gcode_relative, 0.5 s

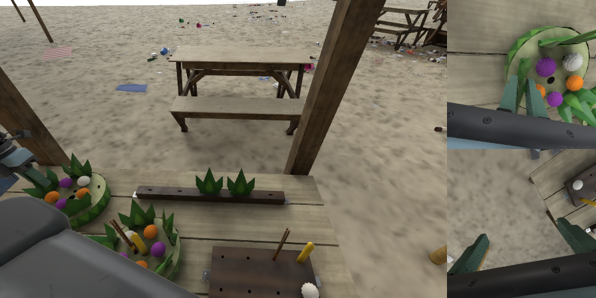R 325 -327 336, 0 0 -100, 0 100 0, 110. L 284 694 88, 7 -29 -95, 22 -93 30, 15. Base. Head 23 42. Camera 153 32 570, 68 29 -67, 39 -92 0

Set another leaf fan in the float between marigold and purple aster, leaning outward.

T2 G91 G1 X0.3 Y-0.2 Z-4.0 A0.0 B0.0 C0.0 S11.7
